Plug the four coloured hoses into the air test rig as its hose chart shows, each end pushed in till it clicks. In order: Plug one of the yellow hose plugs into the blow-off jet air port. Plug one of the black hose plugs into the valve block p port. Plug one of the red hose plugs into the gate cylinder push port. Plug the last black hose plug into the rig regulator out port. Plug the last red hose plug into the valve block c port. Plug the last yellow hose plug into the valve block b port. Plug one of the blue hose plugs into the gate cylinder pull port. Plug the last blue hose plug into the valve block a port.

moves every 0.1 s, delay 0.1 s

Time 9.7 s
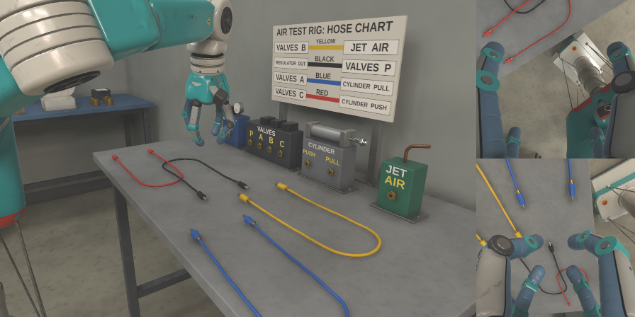C518 R485540412495598517411488545040t500473623i526500623m500526623r474500623e454495339 L415492492501600500572500431126t500573623i573500623m500427623r427500623e352470501

L503500500 B532497443
L501499499 B538496435
R500499499 B542494435
B542492440
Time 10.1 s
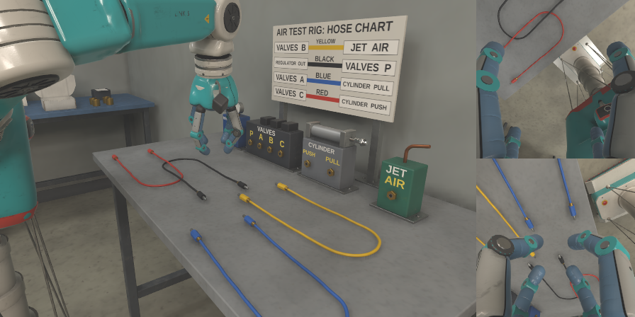C518 R491540394498598518422488561040t500473623i526500623m500526623r474500623e444495328 L437492486501600500557500418126t500573623i573500623m500427623r427500623e379470507

B540491446
B536489457
B531487469
R500499500 B524486481
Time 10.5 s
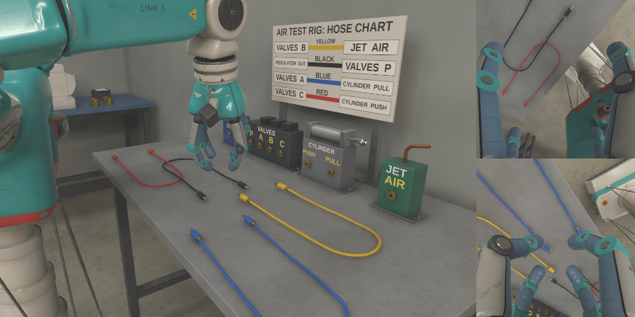C518 R493540375502598518436488576040t500473623i526500623m500526623r474500623e435496321 L460492476500600500539500408126t500573623i573500623m500427623r427500623e406470510

L499499500 B515485496
R498498501 L497498501
B503483520
B502485518
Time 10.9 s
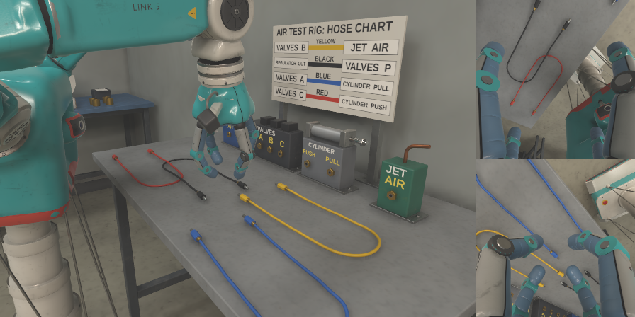C518 R497540375502598518438488577040t500473623i526500623m500526623r474500623e438495322 L466492476500600500537500407126t500573623i573500623m500427623r427500623e410470511

B503485528
B505486538
R500499501500499500500 B506487550
R501499501 L500499501 B506487563
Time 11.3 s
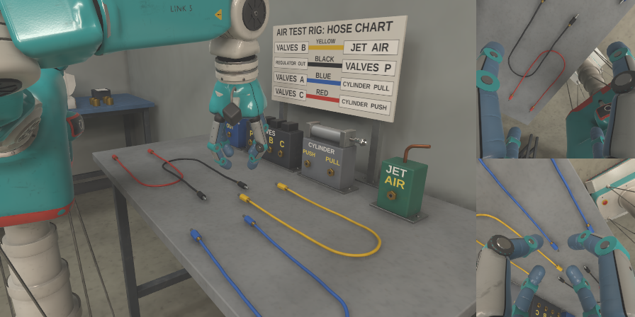C518 R502540385501598518432488572040t500473623i526500623m500526623r474500623e451495329 L463492484501600500544500410126t500573623i573500623m500427623r427500623e404470515

B507489571
R499498501 B508491575
R500499501 L500499500 B508493582
L500499501500499500500 B507494586
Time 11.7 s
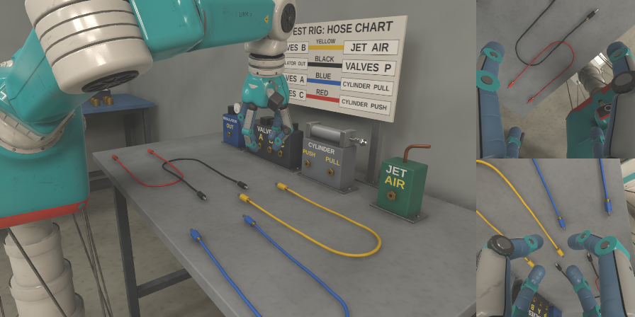C518 R514540412497598518419487557040t500473623i526500623m500526623r474500623e475495348 L457492501500600500560500420126t500573623i573500623m500427623r427500623e392470521

B508497584
B507499581
B507502576
B506504570
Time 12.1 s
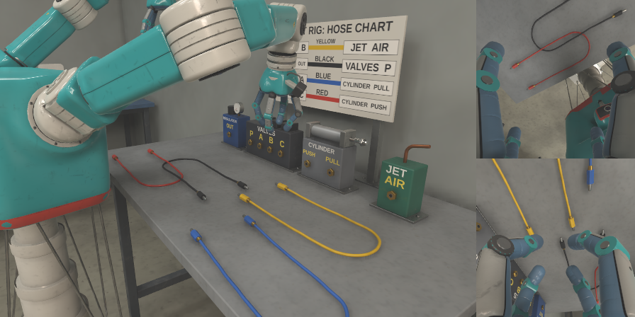C518 R521540447493598516408487536040t500473623i526500623m500526623r474500623e498495376 L444492521500600500578500437126t500573623i573500623m500427623r427500623e377470524

B506507561
B505509550
B504511538
R499499498 B503512527
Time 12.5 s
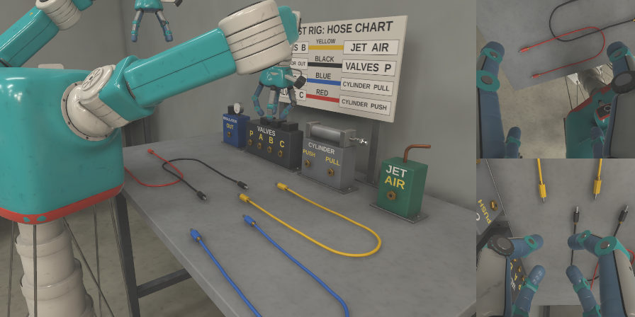C518 R521540475490598515403487520040t500473623i526500623m500526623r474500623e510495398 L433493533500600500588500452126t500573623i573500623m500427623r427500623e367470525

B502514516
R500498496 L500498496500501500500
hold
hold
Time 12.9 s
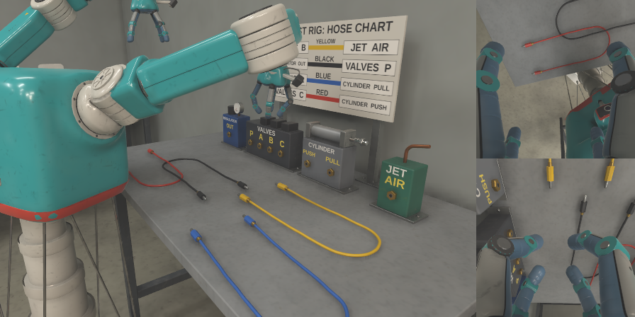C518 R521540479490598515402487516040t500473623i526500623m500526623r474500623e512495400 L430492535500600500589500454126t500573623i573500623m500427623r427500623e366470524

hold
hold
hold
hold
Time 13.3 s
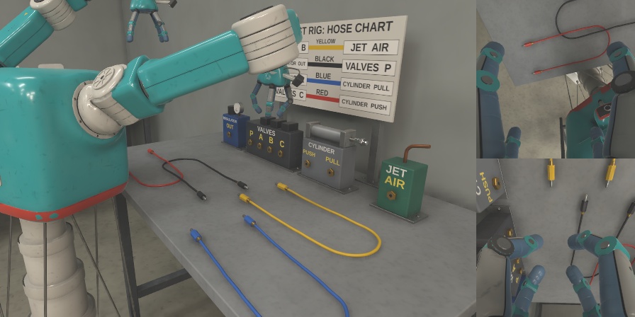C518 R521540480490598514402488516040t500473623i526500623m500526623r474500623e512495401 L430492535500600500589500455126t500573623i573500623m500427623r427500623e365470524

hold
R504510497 B500500500
R508523493
R512535489
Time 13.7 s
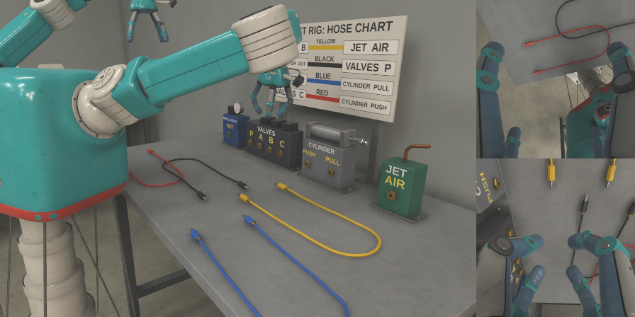C518 R522544479490598514402487515040t500473623i526500623m500526623r474500623e512497400 L430493535500600500589500455126t500573623i573500623m500427623r427500623e365470524

R515542488
R516546487500501499500
R516544486500501499500
R514538487
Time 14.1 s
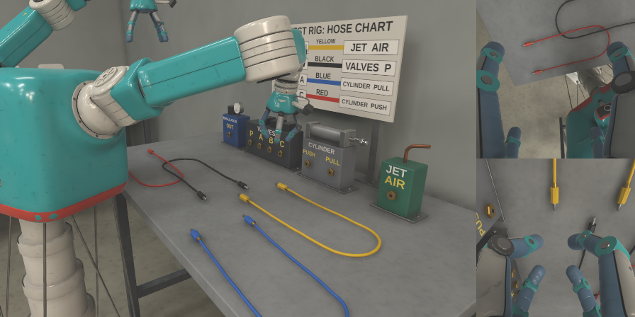C518 R528562474490598514402488516040t500473623i526500623m500526623r474500623e512501397 L430493535500600500589500455126t500573623i573500623m500427623r427500623e365470524

R512532491 L500498499
R509524494
R506517495
R503508496
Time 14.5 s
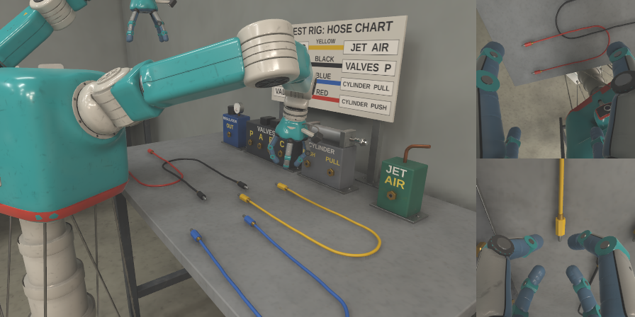C518 R533575471490598514402487516040t500473623i526500623m500526623r474500623e513501398 L430492535500600500589500455126t500573623i573500623m500427623r427500623e365470524

hold
hold
hold
R497508498
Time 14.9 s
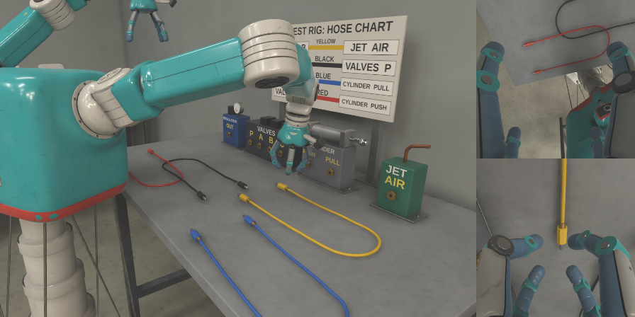C518 R533577470490598514402487516040t500473623i526500623m500526623r474500623e513502398 L430492535500600500589500455126t500573623i573500623m500427623r427500623e365470524

R494519496
R495525496
R497524497500499499500
R498520499
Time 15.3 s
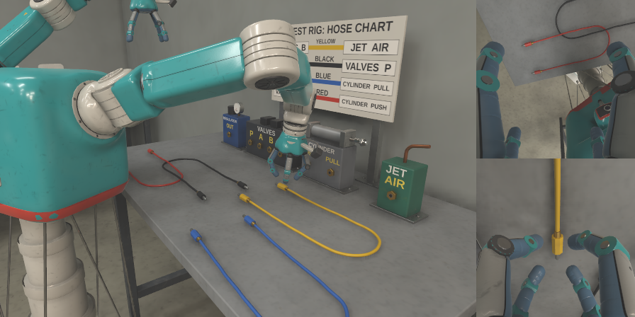C518 R532585469490598514402487516040t500473623i526500623m500526623r474500623e514502400 L430492535500600500589500455126t500573623i573500623m500427623r427500623e365470524

R499515499t500504500i496500500m500496500r504500500e503503505
R500508499t500505500e502503503
R500502500i495500500m500495500r505500500e501501502 L499499499
Rt500505500i496500500m500495500r505500500e501501502
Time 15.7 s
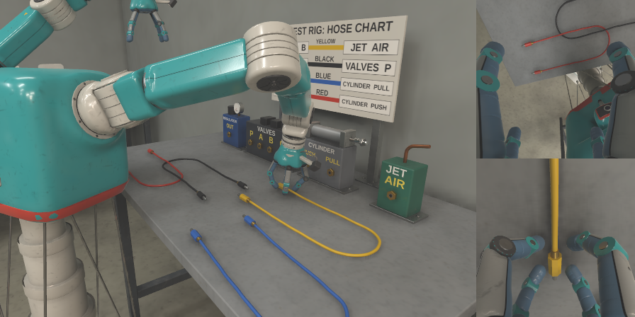C518 R532591469490598514402488515033t500477623i523500623m500524623r476500623e515503402 L430492535500600500589500455126t500573623i573500623m500427623r427500623e365470524

Rt500505500i496500500m500495500r505500500
R499500500i496500500m500495500r505500500
Rt500504500i496500500m500495500r505500500
Rt500504500m500495500r505500500
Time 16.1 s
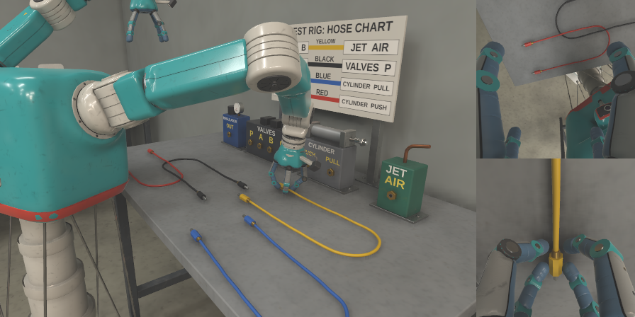C518 R531591469490598514402488515023t500482623i519500623m500519623r481500623e515503402 L430492535500600500589500455126t500573623i573500623m500427623r427500623e365470524

Rt500504501i496500501m500500499r500500499
Rt500504500i496500500m500501499r499500499
Rt500505500i496500500
Ri495500500
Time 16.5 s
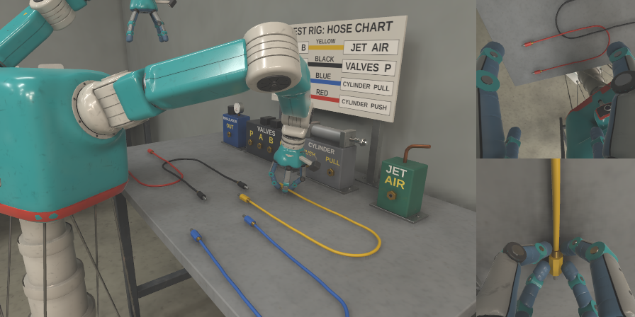C518 R531591469490598514402488515019t500486623i515500623m500519623r481500623e515503402 L430492535500600500589500455126t500573623i573500623m500427623r427500623e365470524

Rt500507496i490500495m500489495r511500496
R499497499t500521486i470500479m500469481r530500481
R498484498500502501500t500532472i459500458m500458462r542500462
R498468495500507501500t500533469i458500453m500457456r543500456
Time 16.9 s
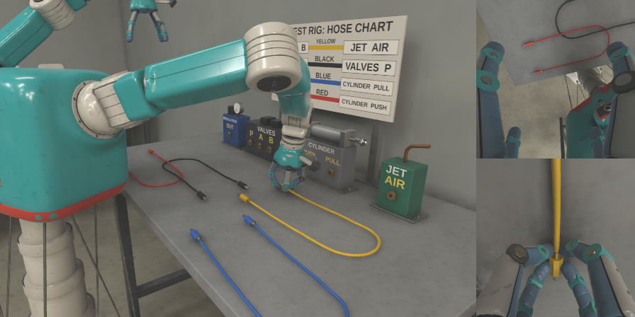C518 R531590469490598514402488516014t500489622i512500622m500517622r484500622e514503400 L430493535500600500589500455126t500573623i573500623m500427623r427500623e365470524

R501458488500516500500t500530473i460500459m500458460r541500460
R507457479500524500500t500526480i465500469m500463470r536500470
R517467471500529501500t500525481i466500470m500464471r535500471
R523480466500531501500t500528477i463500464m500461465r538500465
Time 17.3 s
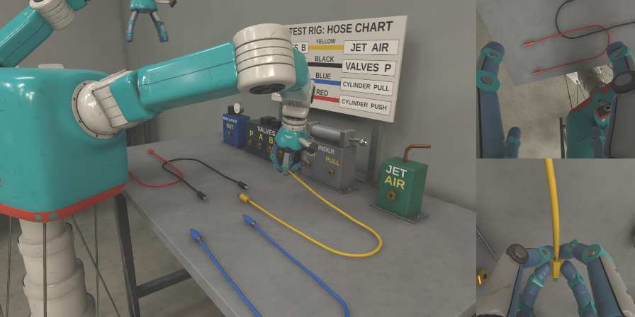C518 R533574463494598517410488541012t500490621i511500622m500516622r485500622e508504387 L430492535500600500589500455126t500573623i573500623m500427623r427500623e365470524

R526491465500532501500t500529475i461500461m500459462r539500462
R527496465500532500500
R527499465500532500500e490507484
R528499465500533500500
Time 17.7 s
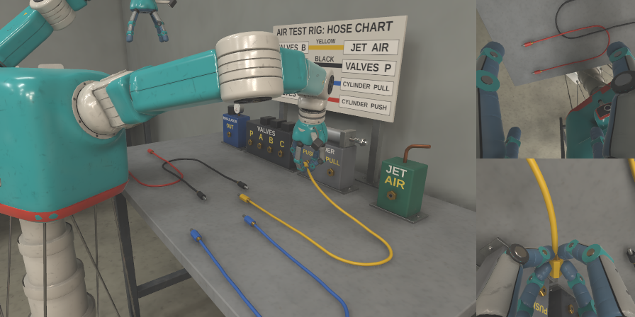C518 R545570448502598517439488578012t500491621i511500621m500516622r485500622e503507378 L430492535500600500589500455126t500573623i573500623m500427623r427500623e365470524

R528499465500533500500
R529500464500532500500
R530501464501531500500
R531503464500529500500
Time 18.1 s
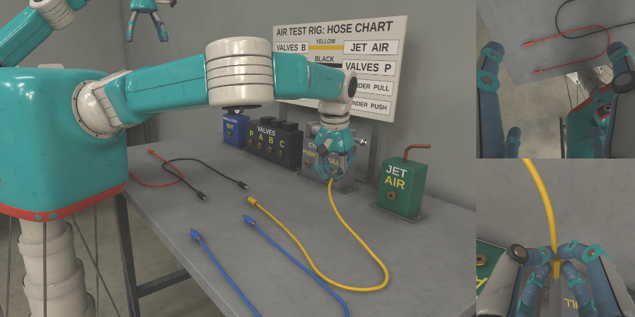C518 R558571433510598514483488598012t500491621i511500621m500516622r485500622e501507375 L430492535500600500589500455126t500573623i573500623m500427623r427500623e365470524

R532508468500525500500e504500505
R530514477500518500500e509501511
R522517489500510500500
R514516499
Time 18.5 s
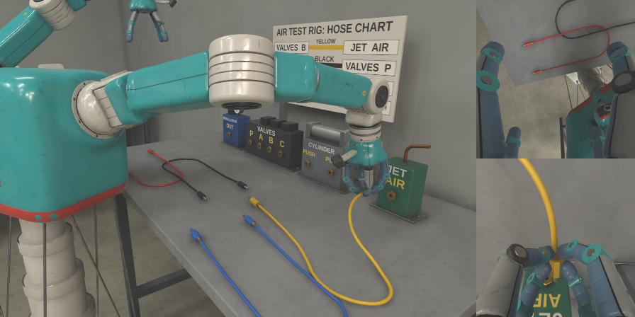C518 R571576421514598511515487598012t500491621i511500621m500516622r485500622e504507379 L430492535500600500589500455126t500573623i573500623m500427623r427500623e365470524

R506509501t500530474i460500459m500458459r541500460
hold
hold
Rt500528476i462500463m500460463r539500463
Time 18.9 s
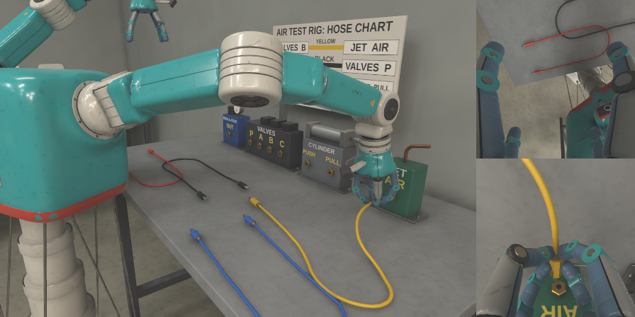C518 R573579422514598510517487598012t500491621i511500621m500516622r485500622e505507381 L430492535500600500589500455126t500573623i573500623m500427623r427500623e365470524

Rt500524482i467500472m500464472r534500472
Rt500523483i467500473m500465473r534500473
R500499501
hold
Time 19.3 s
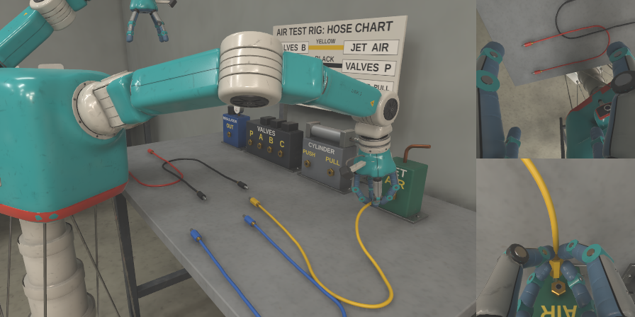C518 R573579422514598510517487598013t500490621i511500622m500516622r485500622e505507381 L430492535500600500589500455126t500573623i573500623m500427623r427500623e365470524

hold
hold
R502500503
R506501506
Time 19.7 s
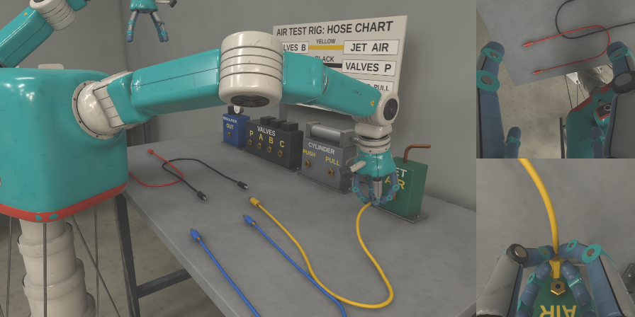C518 R574579422514598510517487598013t500490622i511500622m500516622r485500622e506506382 L430492535500600500589500455126t500573623i573500623m500427623r427500623e365470524

R507502508
R507502507500501500500
R506500505
R504499503
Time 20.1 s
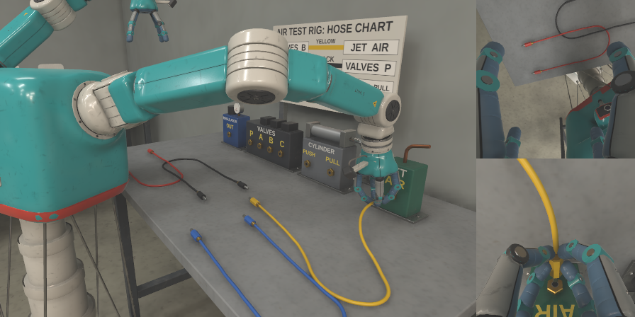C518 R577581426514598510517487598013t500490622i511500622m500516622r485500622e509506387 L430492535500600500589500455126t500573623i573500623m500427623r427500623e365470524

R504498502
R505498503
R507498504
R508498505500500499500
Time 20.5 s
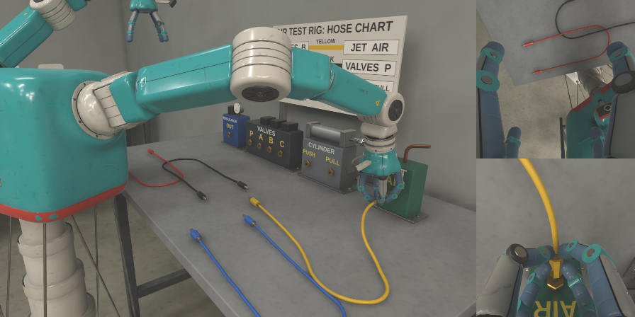C518 R579581427514598510518487598013t500490622i511500622m500516622r485500622e510505390 L430492535500600500589500455126t500573623i573500623m500427623r427500623e365470524

R510498507t500527479i464500467m500462468r537500468
R512499509t500529475i461500461m500459462r540500462
R513498509t500531471i459500455m500457456r542500456
R514498510
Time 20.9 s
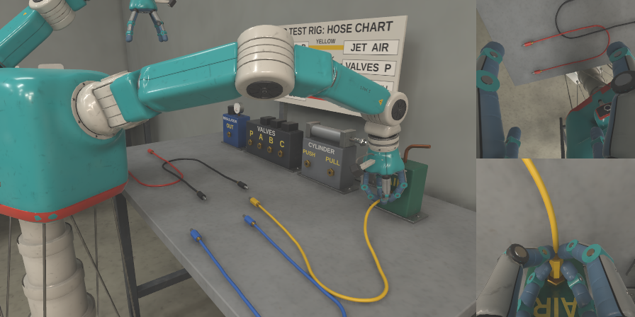C518 R581581428514599509517488598012t500490622i511500622m500516622r485500622e513505395 L429492535500600500589500455126t500573623i573500623m500427623r427500623e365470524

R511498508t500531472r541500457
R510498508501500498500
R507498505
R502499502
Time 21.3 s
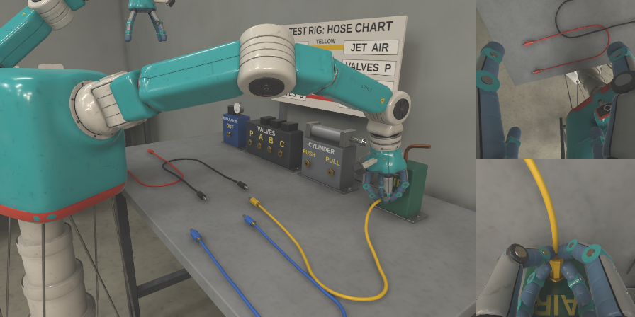C518 R582581429512599509517489598012t500491621i511500622m500516622r485500622e513505396 L429492534500600500589500455126t500573623i573500623m500427623r427500623e365470524

R499499500
R497499499
R497498499
Rt500528476i462500462m500459462r539500463
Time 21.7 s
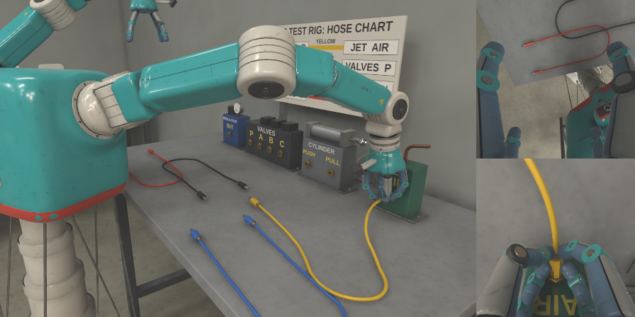C518 R581581429515598510517488598012t500491621i511500621m500516622r485500622e512505393 L430492535500600500589500455126t500573623i573500623m500427623r427500623e365470524

Rt500531472i460500456m500457456r542500457
hold
Rt500530473i460500457m500457457r541500458
R497499498t500522482i468500471m500465471r534500471
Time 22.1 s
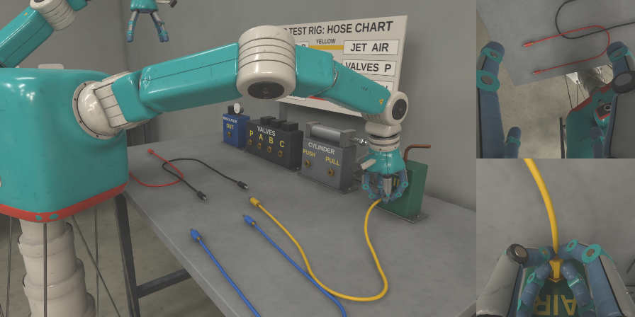C518 R581581429515598510517488598012t500491621i511500621m500516622r485500622e512505393 L430492535500600500589500455126t500573623i573500623m500427623r427500623e365470524

Rt500501496i492500493m500488492r511500492
Rt500485501i513500501m500508500r491500500
Rt500482502i516500502m500511501r487500501
Rt500482503i518500503m500513502r487500502
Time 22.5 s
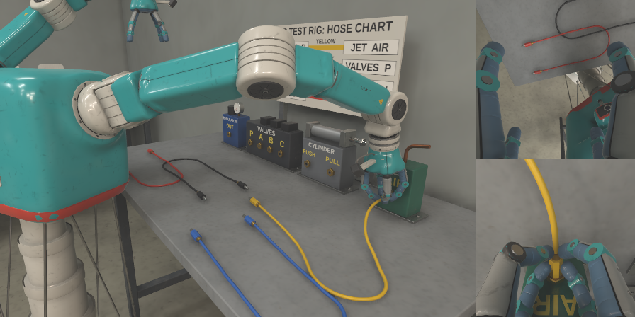C518 R581581429515598510517488598021t500484621i515500621m500518621r482500621e511505392 L430492535500600500589500455126t500573623i573500623m500427623r427500623e365470524

Rt500492502i510500502m500508502
Rt500499501i503500501m500503501r497500501
R500498500t500502500i499500500r501500500
Rm500499500
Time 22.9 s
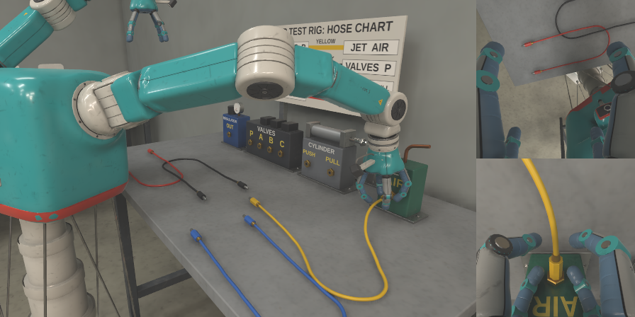C518 R581581428515598510517488598043t500472624i528500624m500528624r472500623e511505392 L430492535500600500589500455126t500573623i573500623m500427623r427500623e365470524

hold
R499499499
R497497498
R492485495
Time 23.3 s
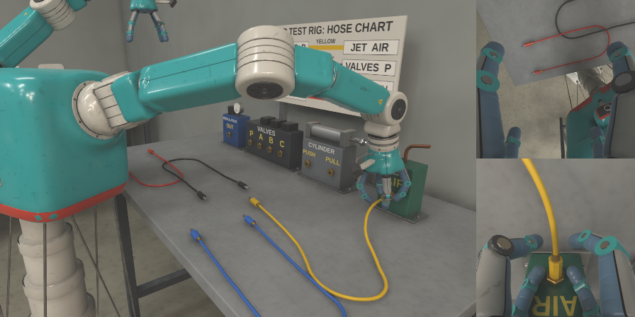C518 R580580428515598510517488598041t500473623i527500623m500527624r473500623e511505391 L430492535500600500589500455126t500573623i573500623m500427623r427500623e365470524

R484472495500503500500e487497478
R469468503501510501500e482498472
R457471513500518501500e482500473
R454482524500524501500
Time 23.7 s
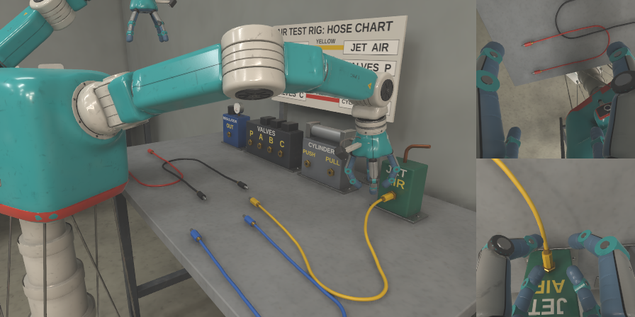C518 R568569430516598508531488594041t500473623i527500623m500527624r473500623e504505380 L430492535500600500589500455126t500573623i573500623m500427623r427500623e365470524

R454494531501527501500
R455501534501528501500
R456502533501529501500
R457503533501530502500
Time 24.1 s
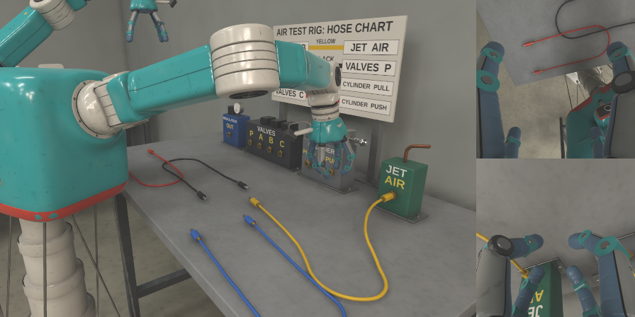C518 R549568443518598501566487574041t500473623i527500623m500527624r473500623e504503380 L430492535500600500589500455126t500573623i573500623m500427623r427500623e365470524

R458503533500531502500
R458503533500531501500
R458503533501531501500
R457503532501530501500
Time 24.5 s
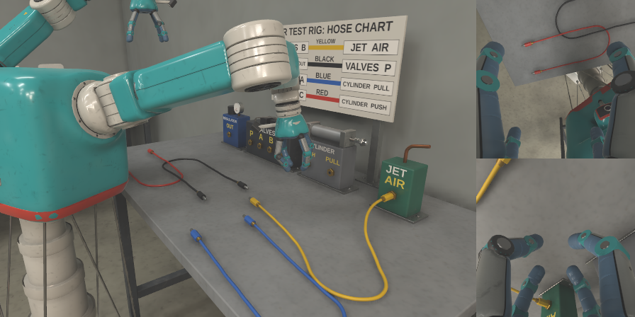C518 R531570457517598493592487538041t500473623i527500623m500527624r473500623e510502391 L430492535500600500589500455126t500573623i573500623m500427623r427500623e365470524

R456503532500530501500
R456505534500529501500
R456508534501527501500e512495546
R459511530501522501500e509496544
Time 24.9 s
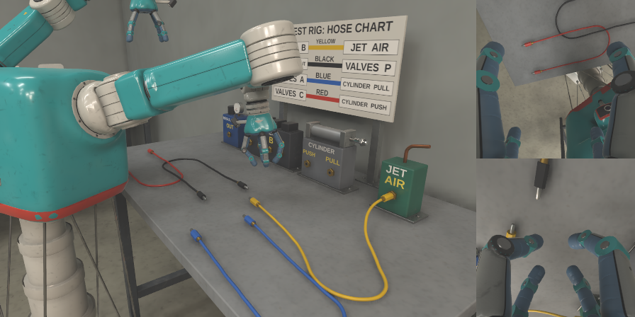C518 R512573471512598487599487498041t500473623i527500623m500527624r473500623e516501409 L430492535500600500589500455126t500573623i573500623m500427623r427500623e365470524

R464513524501518501500
R473515517500511501500
R482512511
R491506505501501500500
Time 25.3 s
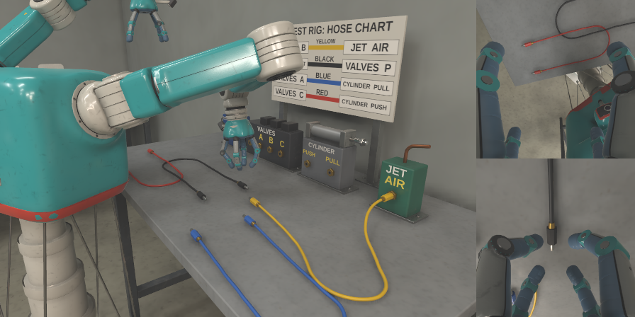C518 R500579479510598485597488481041t500473623i527500623m500527624r473500623e518501423 L430492535500600500589500455126t500573623i573500623m500427623r427500623e365470524

R497501501
hold
hold
R502507496499500500500
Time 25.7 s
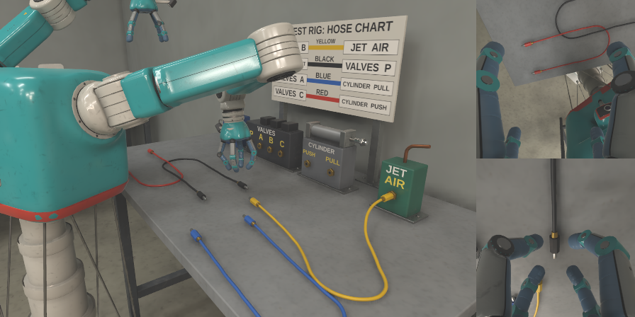C518 R500579480510599486597488480041t500473623i527500623m500527624r473500623e518501423 L430492535500600500589500455126t500573623i573500623m500427623r427500623e365470524

R504515493
R503520493499500499500
R501521495499499499500
R500518498499499499500
